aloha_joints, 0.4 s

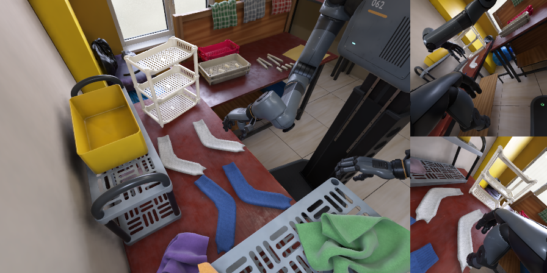R joints 14 0 -37 89 -28 -108 99, 503 -105 142, 0 0 -100, 40 -91 0, 57, tips 16 11 123, 27 84 124, 6 84 124, -16 84 121. L joints -60 53 -32 125 -7 5 6, 156 177 58, 18 -17 -97, -69 68 -25, 52, tips 17 -12 124, 27 -81 124, 6 -81 124, -16 -82 121. Torso joints 756. Base. Camera 785 375 743, -20 -63 -75, -94 34 -3
[-1.052, 0.925, -0.557, 2.176, -0.119, 0.081, 0.106, 0.54, 0.017, -0.012, 0.124, 0.027, -0.081, 0.124, 0.006, -0.081, 0.124, -0.016, -0.082, 0.121, 0.246, 0.002, -0.651, 1.549, -0.494, -1.893, 1.727, 0.59, 0.016, 0.011, 0.123, 0.027, 0.084, 0.124, 0.006, 0.084, 0.124, -0.016, 0.084, 0.121, 0.756, 0.000, 0.000, 0.000]

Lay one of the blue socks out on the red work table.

[-1.056, 0.926, -0.554, 2.175, -0.119, 0.085, 0.105, 0.54, 0.017, -0.012, 0.124, 0.026, -0.081, 0.124, 0.006, -0.081, 0.124, -0.016, -0.081, 0.121, 0.246, -0.001, -0.654, 1.551, -0.497, -1.897, 1.728, 0.59, 0.017, 0.010, 0.123, 0.026, 0.084, 0.124, 0.006, 0.084, 0.124, -0.015, 0.084, 0.121, 0.756, 0.079, 0.003, 0.080]
